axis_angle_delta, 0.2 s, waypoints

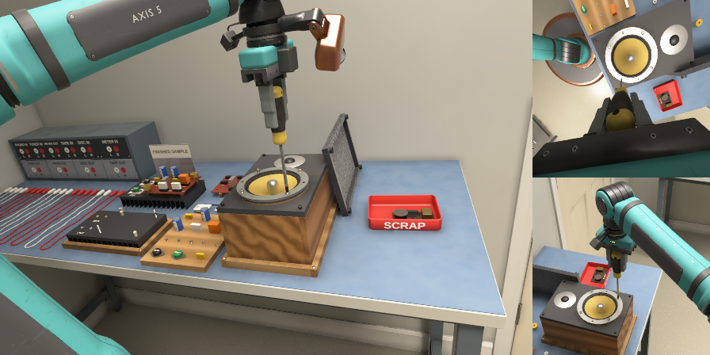R 347 -203 305, -1 1 -100, 99 -14 -1, 33. Camera -232 -413 476, 84 36 -42, 33 -93 -15

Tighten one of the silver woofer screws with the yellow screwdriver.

position: -0.1 -0.1 0.0; rotation: 0.00 0.02 1.00 2.5; gripper: 2.3
